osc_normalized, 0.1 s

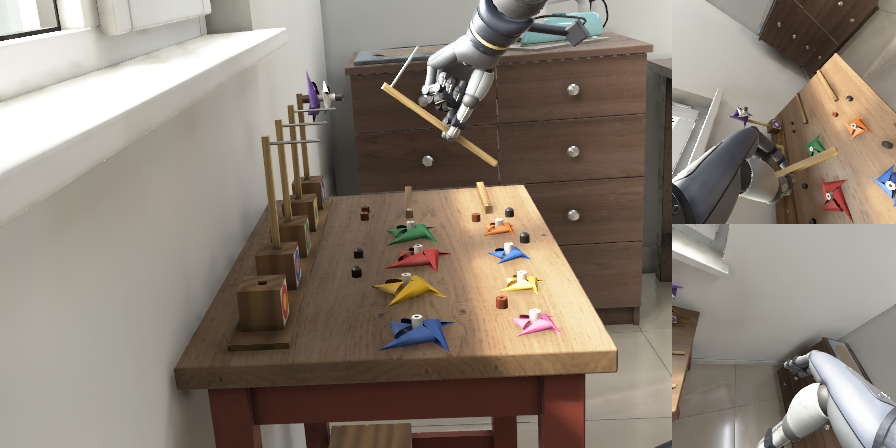R 545 -226 419, 0 0 -100, 100 0 0, 96, tips 15 -12 123, 21 106 124, 4 106 125, -13 107 122, -28 104 102. L 412 295 177, 24 29 -92, -80 61 -2, 0, tips 15 -37 124, 16 -57 125, 7 -45 65, -10 -42 58, -22 -41 52. Base. Camera -214 1243 393, 64 -71 -29, -76 -65 -8

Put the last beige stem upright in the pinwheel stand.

[0.000, 0.000, 0.000, 0.000, 0.000, 0.000, -1.00, 0.000, 0.000, 0.000, 0.000, 0.000, 0.000, 0.000, 0.000, 0.000, 0.000, 0.000, 0.000, 0.000, 0.000, 0.000, -0.041, 0.140, 0.028, 0.066, -0.069, -0.005, 1.00, 0.000, 0.000, 0.000, 0.000, 0.000, 0.000, 0.000, 0.000, 0.000, 0.000, 0.000, 0.000, 0.000, 0.000, 0.000, 0.000, 0.000, 0.000]
